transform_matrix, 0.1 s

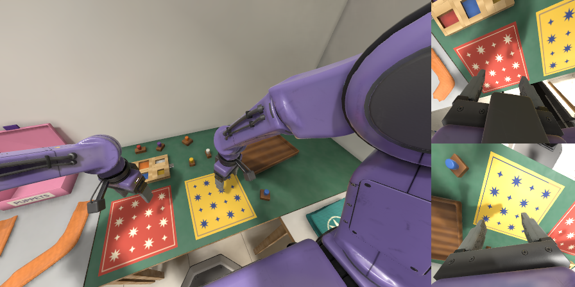R 385 -157 130, 0 -1 -100, -52 85 -1, 76. L 406 152 166, 0 -1 -100, -52 -85 0, 76. Base. Camera 126 -26 618, 66 -22 -72, -32 -95 0
right matrix: -0.855 -0.519 0.000 0.385 -0.519 0.855 -0.008 -0.157 0.004 -0.006 -1.000 0.130; gripper: 0.076
left matrix: 0.854 -0.519 0.001 0.406 -0.519 -0.854 -0.006 0.152 0.004 0.005 -1.000 0.166; gripper: 0.076
base: 0.000 0.000 0.000

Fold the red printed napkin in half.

right matrix: -0.710 -0.704 0.003 0.384 -0.704 0.710 0.001 -0.094 -0.003 -0.001 -1.000 0.120; gripper: 0.073
left matrix: 0.703 -0.711 0.003 0.399 -0.711 -0.703 0.001 0.193 0.001 -0.003 -1.000 0.144; gripper: 0.073
base: 0.000 0.000 0.001
